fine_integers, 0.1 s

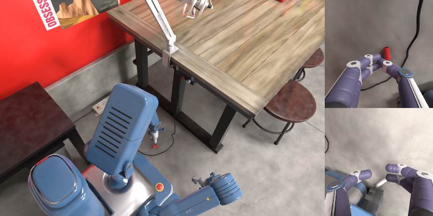R 434 -227 133, -3 32 -95, 18 -93 -32, 27, tips 0 -23 129, 12 21 130, -12 21 130. L 474 217 73, 1 0 -100, -50 -87 0, 0, tips 0 5 145, 12 -4 146, -12 -4 146. Camera -26 -311 1491, 43 40 -81, 71 -70 3
43430,-22696,13288,-28027,-2566,58,2719,0,-2310,12939,1151,2115,13046,-1151,2122,13033,47371,21746,7268,30352,-8084,120,0,0,484,14450,1152,-372,14604,-1151,-361,14606

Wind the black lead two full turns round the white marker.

43013,-23045,12815,-25989,-6880,-582,2279,0,-2110,12939,1152,2015,13046,-1151,2022,13033,47366,21747,7265,30343,-8083,122,0,0,415,14398,1152,-201,14526,-1151,-188,14527
